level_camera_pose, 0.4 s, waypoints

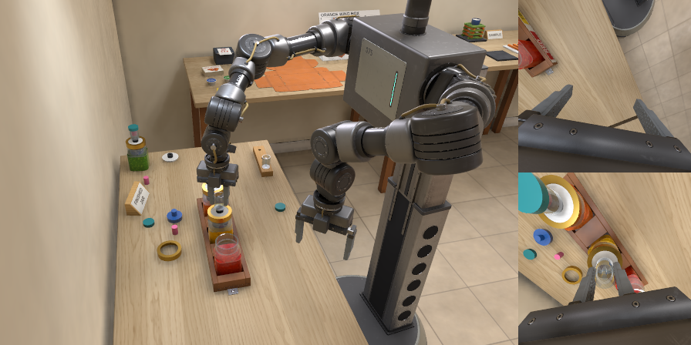R -107 806 1023, 0 100 -1, 98 0 -18, 31. L 162 740 769, 0 100 0, 89 0 -46, 110. Base. Camera 1832, 1 57 82, 100 -1 0
R473702506500600499598500482031 L541685442500600500589500454110 B500500500

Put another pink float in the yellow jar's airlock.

R473700506500600500598500482044
